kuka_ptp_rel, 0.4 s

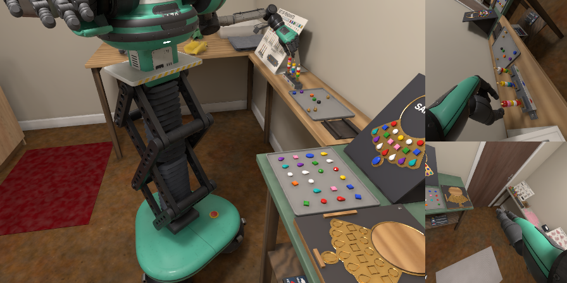R joints 66 111 -33 127 103 -76 25, 342 -377 1263, 0 0 -100, 100 0 0, 30, tips 55 104 74, 27 143 97, 5 153 102, -18 145 97, -40 123 85. L joints -47 28 78 81 92 -73 -104, 63 721 925, 16 40 -90, -93 38 1, 12, tips 15 -27 125, 15 -65 126, 6 -44 74, -9 -40 66, -21 -39 59. Torso joints 352. Base. Camera 799 -507 1334, -62 57 -55, 70 72 -4

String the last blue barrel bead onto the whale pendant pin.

R: PTP_REL {A1 -0.11, A2 -0.02, A3 -0.16, A4 0.12, A5 -0.17, A6 0.19, A7 0.11}
R: GRIP(29.4)
L: PTP_REL {A1 -1.75, A2 -5.12, A3 -2.80, A4 16.08, A5 -3.40, A6 3.58, A7 11.36}
L: GRIP(12.6)
SET_torso({t1 1.3})
